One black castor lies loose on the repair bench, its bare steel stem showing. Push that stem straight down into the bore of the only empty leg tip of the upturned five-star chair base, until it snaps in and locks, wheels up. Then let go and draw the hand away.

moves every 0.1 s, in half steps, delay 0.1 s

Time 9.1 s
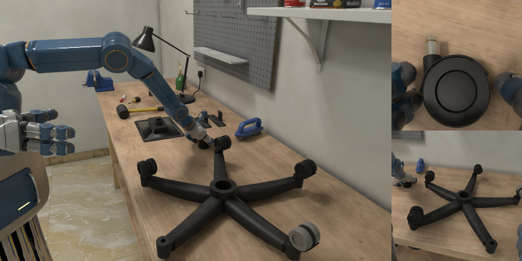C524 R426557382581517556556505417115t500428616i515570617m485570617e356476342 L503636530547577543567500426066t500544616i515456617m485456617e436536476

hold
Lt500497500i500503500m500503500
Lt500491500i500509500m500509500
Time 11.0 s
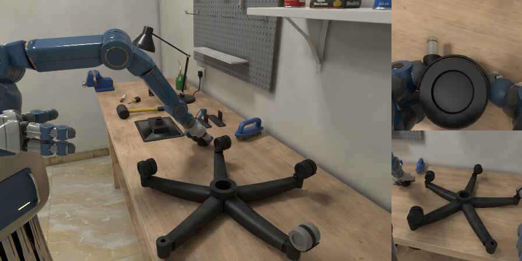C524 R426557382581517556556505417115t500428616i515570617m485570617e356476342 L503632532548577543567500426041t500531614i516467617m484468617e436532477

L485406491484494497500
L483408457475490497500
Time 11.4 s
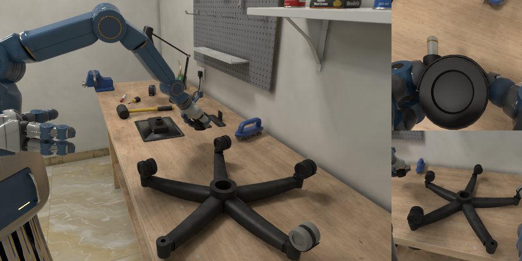C524 R426557382581517556556505417115t500428616i515570617m485570617e356476342 L499613530548580536570490429041t500531614i516467617m484468617e430512481

L490458388463484498500
L489468382462484500500m503523489
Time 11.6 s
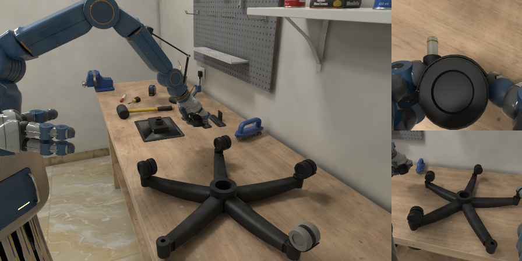C524 R426557382581516556556505417115t500428616i515570617m485570617e356476342 L498607519547584527573480435041t500531614i515467617m484468617e427504479

L488474380463484503500
L488480378463482503500e484468468
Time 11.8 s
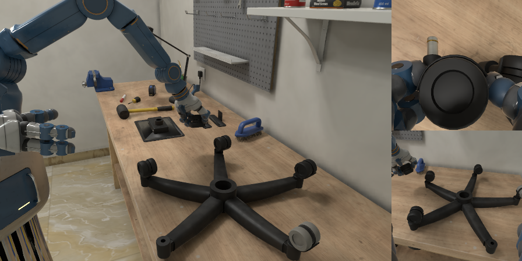C524 R426557382581517556556505417115t500428616i515570617m485570617e356476342 L497603506545587518577472443041t500531614i516467617m484468617e424498475

L486486379464482506500e486474474
L482490382466484506500e491480472
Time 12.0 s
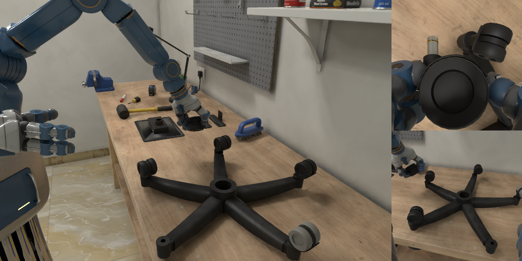C524 R426557382581517556556505417115t500428616i515570617m485570617e355476342 L496601493544589509581465453041t500531614i516467617m484468617e422494472

L482494382466484506500e494484471
L481498379465484508500e495490473
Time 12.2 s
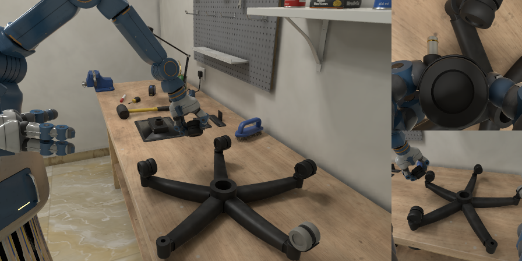C524 R426557382581517556556505417115t500428616i515570617m485570617e355476342 L494600479541591500585462463041t500531614i516467617m484468617e421492468

L479502380466484511500e498496477
L477506383468484512500i497525488m503523489e501500478
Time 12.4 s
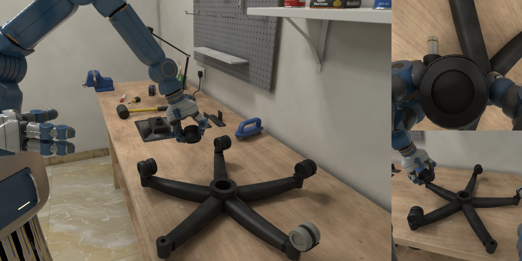C524 R426557382581517556556505417115t500428616i515570617m485570617e356476342 L492600466539592490588460474041t500531614i516467617m484468617e421490465

L474508384468484512500e503504479
L472510384469484514500e506508483
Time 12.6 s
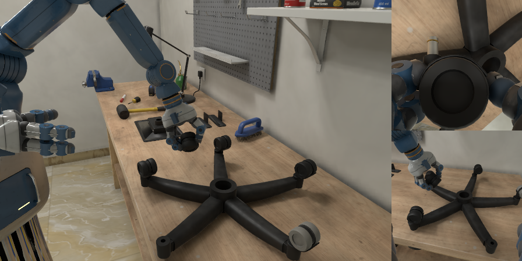C524 R426557382581517556556505417115t500428616i515570617m485570617e356476342 L489600453536592482591461484041t500531614i516467617m484468617e421490463

L471514383468484516500e509512486
L467516386468484516500
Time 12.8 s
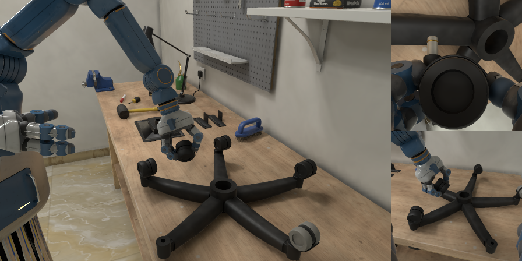C524 R426557382581517556556505417115t500428616i515570617m485570617e355476342 L486602440532591473594465495041t500531614i516467617m484468617e421491461

L464516386470484517500
L465514391470484517500
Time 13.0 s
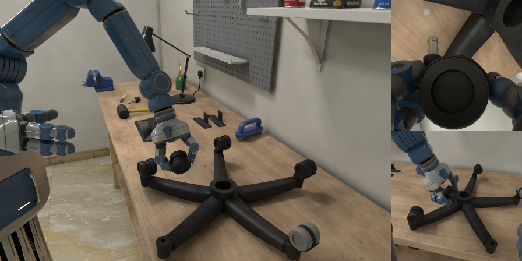C524 R426557382581517556556505417115t500428616i515570617m485570617e355476342 L482604424528588462596473507041t500531614i516467617m484468617e423494458

L465514400472486518500
L467512414476488518500
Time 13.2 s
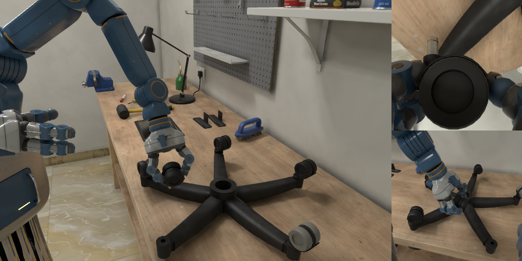C524 R426557382581517556556505417115t500428616i515570617m485570617e355476342 L479605414525586456597479514041t500531614i516467617m484468617e424495458

L472508427479490517500
L474506442483492514500
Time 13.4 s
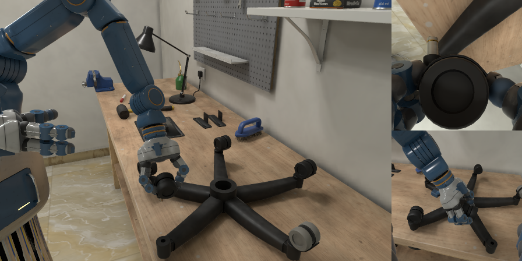C524 R426557382581517556556505417115t500428616i515570617m485570617e355476342 L475607404522583449597487520041t500531614i516467617m484468617e426498457

L481504456487494509500
L486504469490496507500
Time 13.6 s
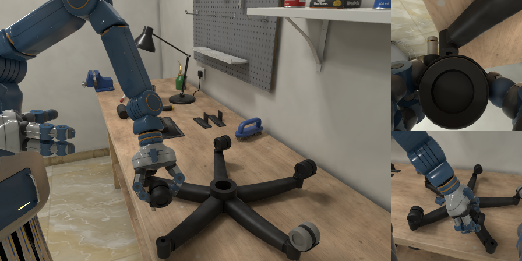C524 R426557382581517556556505417115t500428616i515570617m485570617e355476342 L472608397519581444597494524041t500531614i516467617m484468617e427500456

L492500485494498504500
Lt500476487i496526488m504523489
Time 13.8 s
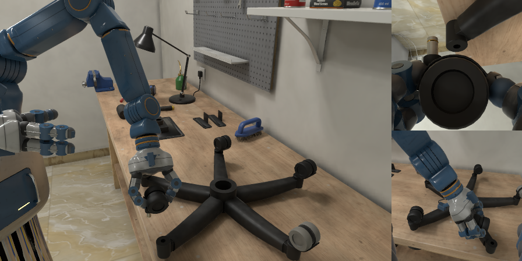C524 R426557382581517556556505417115t500428616i515570617m485570617e355476342 L471608394518579442596498526041t500531614i516467617m484468617e428502456

hold
hold
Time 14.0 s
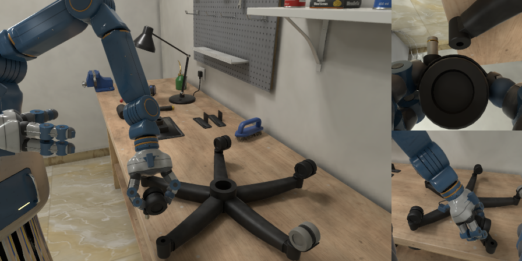C524 R426557382581517556556505417115t500428616i515570617m485570617e355476342 L470608393517579441596498526041t500531614i516467617m484468617e428502456

hold
L509500491
L519500478498500499500
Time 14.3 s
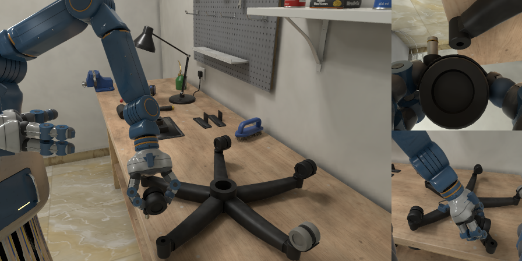C524 R426557382581517556556505417115t500428616i515570617m485570617e355476342 L470608393517579441596498526041t500531614i516467617m484468617e428502456

L526502468496500498500
L531504466495500497500
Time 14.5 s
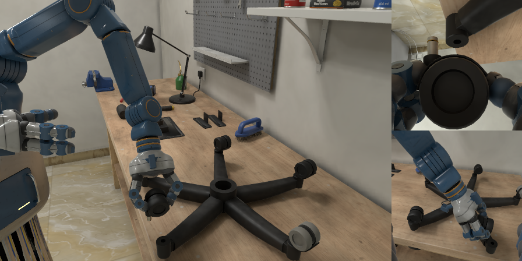C524 R426557382581517556556505417115t500428616i515570617m485570617e355476342 L472609391517578440596498526041t500531614i516467617m484468617e428503454

L530510470495502497500
L524514476
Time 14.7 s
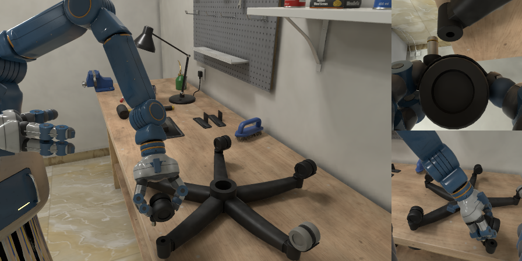C524 R426557382581517556556505417115t500428616i515570617m485570617e355476342 L477609386518577438597498526041t500531614i516467617m484468617e430508449

L518518484496500498500
L510518489
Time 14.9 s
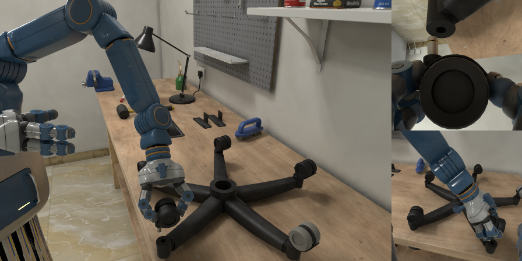C524 R426557382581517556556505417115t500428616i515570617m485570617e355476342 L479611384518576438597498525041t500531614i516467617m484468617e431511447

L504516495496500498500
L502512501
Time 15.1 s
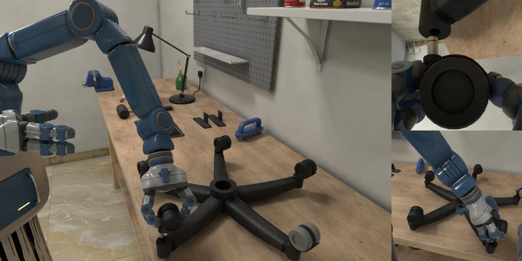C524 R426557382581517556556505417115t500428616i515570617m485570617e355476342 L480613383518575437597498526041t500531614i516467617m484468617e431512447

L499508502t500476488m505523489
L500506500
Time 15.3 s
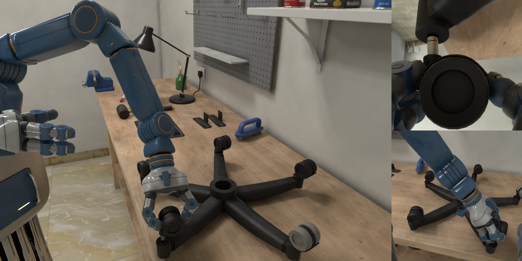C524 R426557382581517556556505417115t500428616i515570617m485570617e355476342 L480615383518575436597498525041t500531614i516467617m484468617e432514448

L499504497
L499504497
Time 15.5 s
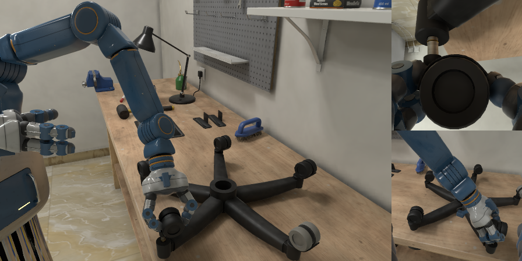C524 R426557382581517556556505417115t500428616i515570617m485570617e355476342 L481616382518575436597498525041t500531615i515467617m484469617e432515448

hold
L501500498
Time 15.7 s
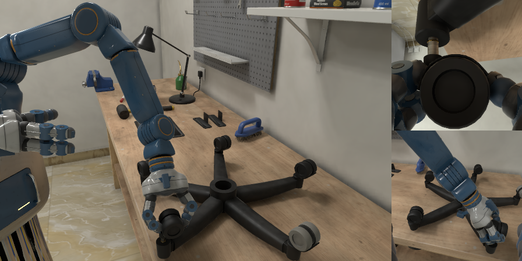C524 R426557382581517556556505417115t500428616i515570617m485570617e355476342 L481616382518575436597498525041t500531615i516467617m485469617e433515448

L499502502495500497500
L497502505487500494500
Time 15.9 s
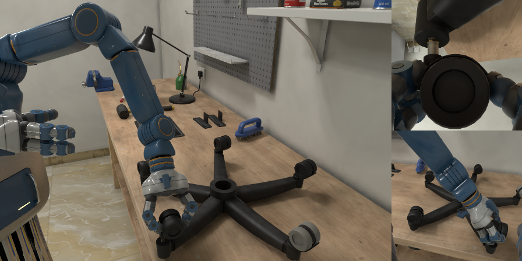C524 R426557382581517556556505417115t500428616i515570617m485570617e355476342 L481616382518575436597498525041t500531615i516467617m485469617e433515448

L497504507485500495500e517538568
L498504508485500495500e512536559
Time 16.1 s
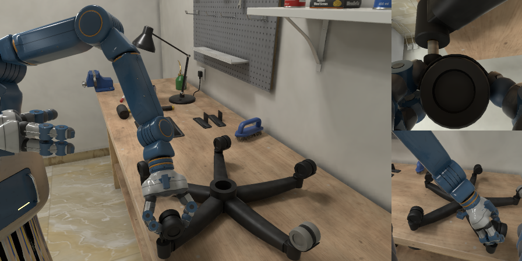C524 R426557382581516556556505417115t500428616i515570617m485570617e355476342 L480617382520571433597497526041t500531615i516467617m485469617e434518453

L499504506490500498500e507526536
L498506504
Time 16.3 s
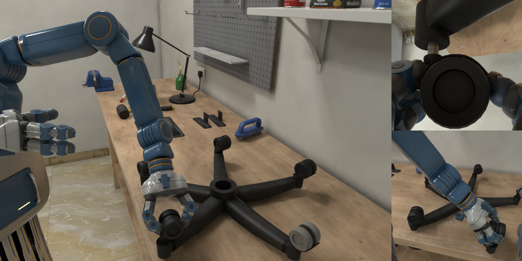C524 R426557382581517556556505417115t500428616i515570617m485570617e355476342 L480617383521567429597497526041t500531615i516467617m485469617e435522460

hold
hold
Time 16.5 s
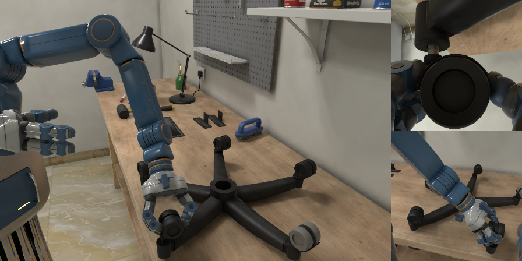C524 R426557382581517556556505417115t500428616i515570617m485570617e356476342 L480618384521566428597497526041t500531615i516467617m485469617e436524462

Lt500475487i495525487
hold
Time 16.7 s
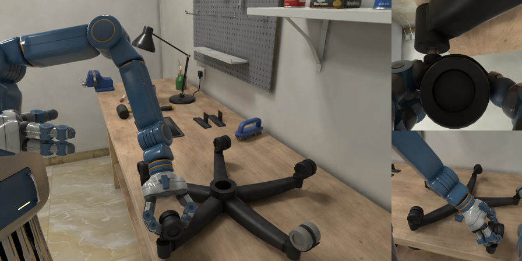C524 R426557382581517556556505417115t500428616i515570617m485570617e356476342 L480618384521566428597497526041t500531615i516467617m485469617e436524462

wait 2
L498504499
L498510499
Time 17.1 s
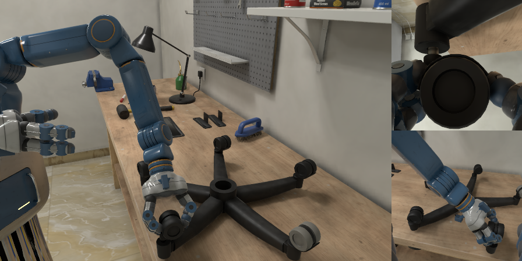C524 R426557382581517556556505417115t500428616i515570617m485570617e356476342 L480618384521566428597497526041t500531615i516467617m485469617e436524462

L500516500
L500518500
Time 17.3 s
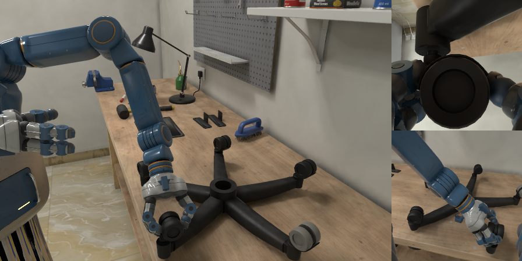C524 R426557382581517556556505417115t500428616i515570617m485570617e356476342 L480620384521566428597497526041t500531615i516467617m485469617e436525462

L497522501
L497528501m507523488
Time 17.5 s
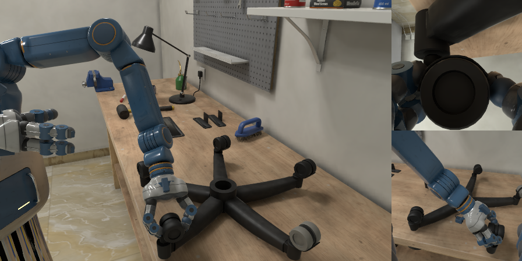C524 R426557382581516556556505417115t500428616i515570617m485570617e356476342 L480620383521566428597497526041t500531615i515467617m484469617e436526462

L499528502
L499528502t500474485i501524490m502522490
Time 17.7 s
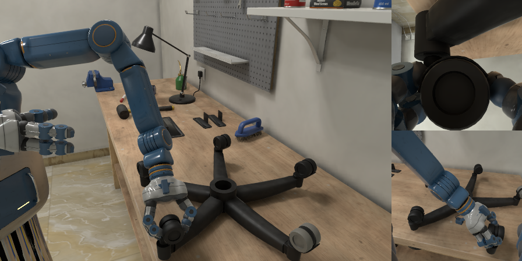C524 R426557382581516556556505417115t500428616i515570617m485570617e356476342 L480622383521565427597497525041t500531615i514467617m483469617e437527462

hold
hold
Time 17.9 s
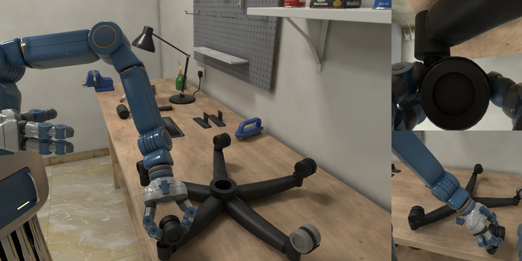C524 R425557382581516556556504417115t500428616i515570617m485570617e356476342 L480622383521565427597496525041t500531615i514467617m483469617e437528462

L499514506
L498502508
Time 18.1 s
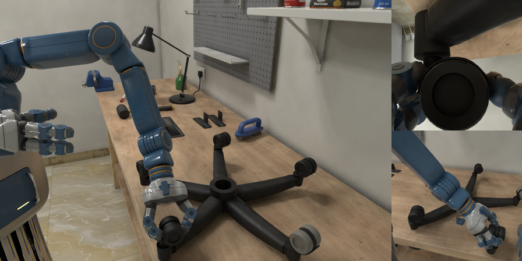C524 R426557382581516556556505417115t500428616i515570617m485570617e356476342 L480622383521565427597496525040t500531615i514467617m482469617e437528461

L497498505
L499494502
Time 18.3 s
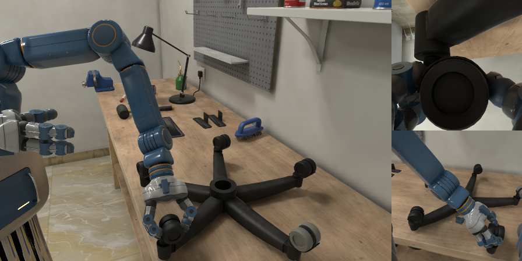C524 R426557382581516556556505417115t500428616i515570617m485570617e356476342 L480621383521566428597496525040t500531614i515467617m482469617e436527462

L499492502
L499490502
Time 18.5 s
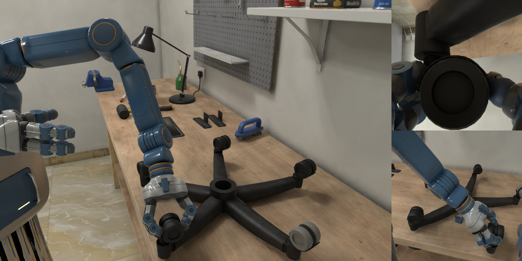C524 R426557382581517556556505417115t500428616i515570617m485570617e356476342 L480620384521566428597497525040t500531614i515467617m483469617e436526462

R497498501
hold
